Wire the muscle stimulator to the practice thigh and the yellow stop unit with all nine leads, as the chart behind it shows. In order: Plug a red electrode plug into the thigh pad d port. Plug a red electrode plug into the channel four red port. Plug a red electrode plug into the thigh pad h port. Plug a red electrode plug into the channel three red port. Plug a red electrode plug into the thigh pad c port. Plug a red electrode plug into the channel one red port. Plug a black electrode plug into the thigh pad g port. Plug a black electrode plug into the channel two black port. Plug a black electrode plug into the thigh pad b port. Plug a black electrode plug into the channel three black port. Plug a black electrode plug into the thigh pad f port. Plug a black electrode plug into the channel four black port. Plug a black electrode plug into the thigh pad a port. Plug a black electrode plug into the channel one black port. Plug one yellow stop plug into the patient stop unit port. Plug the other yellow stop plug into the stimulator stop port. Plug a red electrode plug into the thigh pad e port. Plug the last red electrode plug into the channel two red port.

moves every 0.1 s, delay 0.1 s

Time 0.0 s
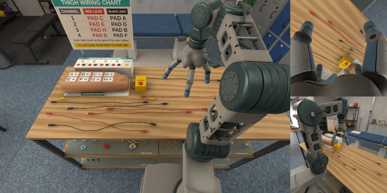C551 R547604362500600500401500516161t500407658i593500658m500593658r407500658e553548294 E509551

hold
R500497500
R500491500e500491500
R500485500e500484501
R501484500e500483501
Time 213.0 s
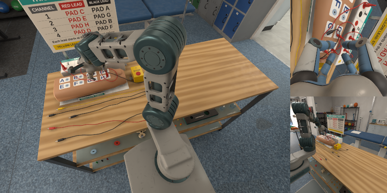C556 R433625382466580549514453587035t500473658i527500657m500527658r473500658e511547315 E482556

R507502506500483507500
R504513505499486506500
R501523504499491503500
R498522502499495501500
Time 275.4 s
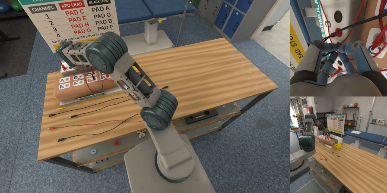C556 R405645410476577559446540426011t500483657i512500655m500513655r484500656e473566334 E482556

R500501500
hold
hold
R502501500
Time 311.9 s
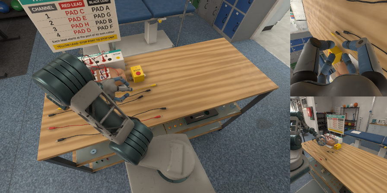C556 R477651364568560542426556538036t500472658i527500657m500527658r473500658e454561303 E482556

R518529511
R508526505
R502516502
hold
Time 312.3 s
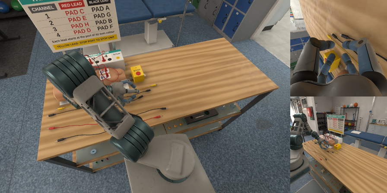C556 R484662368568560543426557537036t500472658i527500657m500527658r473500658e453565311 E482556

hold
hold
R513502498
R526504496
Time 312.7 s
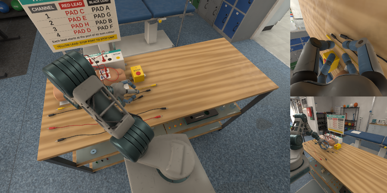C556 R484663368567560543426556536036t500472658i527500657m500527658r473500658e453566312 E482556

R526507496500499500500
R517510497
R509511498
R504510500
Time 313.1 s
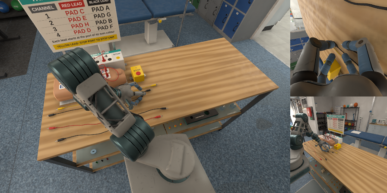C556 R494667367567560544426557536036t500472658i527500657m500527658r473500658e455565314 E482556

R501508500
R500506500
R499505500
R500507500t500506500i496500501m500496501r506500500
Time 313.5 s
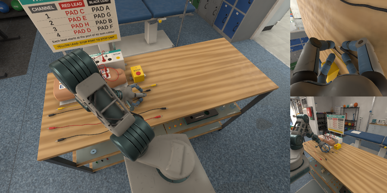C556 R494669367567560544426557536034t500472658i526500657m500525657r473500658e454568316 E482556

R500509500i497500501m500497501
R500509500t500506500i498500502m500498502r506500500
R500508501t500501499i503500501m500503501r501500499
R500507501t500503499i499500500m500499500r505500498
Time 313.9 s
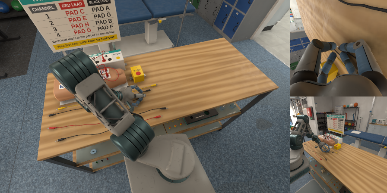C556 R494671367567560544426556536020t500479658i518500656m500518656r479500658e452569317 E482556

Rt500503498i499500499m500499499r505500497
Rt500504499i498500500m500498500r505500498
Rt500502499m500498500r503500499
hold
Rr501500500
hold
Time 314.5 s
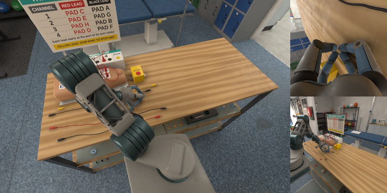C556 R494671367567560544426556536016t500483656i517500655m500517655r484500655e452569317 E482556

hold
R500504501i499500500
R500500501i500500501m500499500r499500500
R501496500
R501491500i499500500
R501485500
